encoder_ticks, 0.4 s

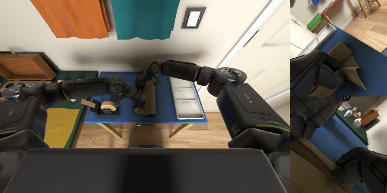R joints 74 22 -94 79 100 -46 -40, 515 31 812, 0 0 -100, 4 100 0, 0, tips 14 37 102, 20 48 104, 5 45 104, -8 36 47, -18 35 42. L joints 67 44 -92 115 82 -47 -25, 385 39 812, 0 1 -100, 4 100 1, 0, tips 13 -35 103, 20 -46 105, 4 -45 104, -9 -36 47, -18 -35 43. Torso joints 681. Base. Head 0 58. Camera 122 1 1336, 53 0 -85, 0 -100 0
2891,2295,978,2951,3188,1520,1596,0,14,37,102,20,48,104,5,45,104,-8,36,47,-18,35,42,2814,2545,998,3361,2980,1513,1762,0,13,-35,103,20,-46,105,4,-45,104,-9,-36,47,-18,-35,43,681,0,0,2048,2049,2708

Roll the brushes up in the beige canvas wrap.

2896,2297,979,2956,3187,1517,1601,0,16,52,95,18,37,101,5,37,100,-8,35,47,-18,35,43,2817,2545,1000,3365,2981,1510,1766,0,15,-52,96,17,-37,101,4,-36,100,-9,-36,47,-18,-34,43,681,0,0,2048,2050,2708
